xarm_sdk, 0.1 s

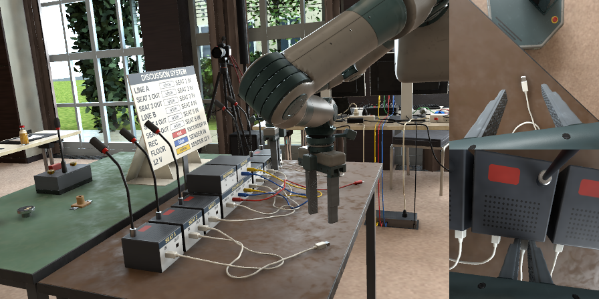R 603 -355 44, -1 0 -100, -1 -100 0, 14. L 289 247 92, 0 0 -100, -77 64 0, 68. Base. Camera 46 1338 516, 41 -89 -21, -91 -40 -8
right.set_servo_cartesian([602.7, -355.1, 44.4, 179.8, 0.5, -0.4])
right.set_gripper_position(92)
left.set_servo_cartesian([288.9, 247.1, 92.4, -179.8, 0.0, -129.5])
left.set_gripper_position(451)
base.move(0.0, 0.0, 0.0)

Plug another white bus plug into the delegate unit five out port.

right.set_servo_cartesian([613.5, -353.9, 44.7, 179.9, -0.1, -0.3])
right.set_gripper_position(0)
left.set_servo_cartesian([289.4, 246.9, 92.3, -179.8, -0.1, -129.5])
base.move(-0.1, 0.0, 0.0)
